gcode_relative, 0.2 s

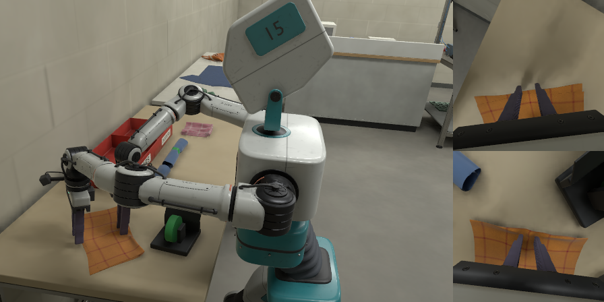R 510 -16 15, 10 7 -99, -60 80 0, 28. L 616 66 27, 8 7 -99, 60 -80 0, 34. Base. Camera 65 946 770, 11 -90 -42, -99 -15 5

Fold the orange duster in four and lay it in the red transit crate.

T1 G91 G1 X0.0 Y0.0 Z0.0 A0.0 B0.0 C0.0 S28.1
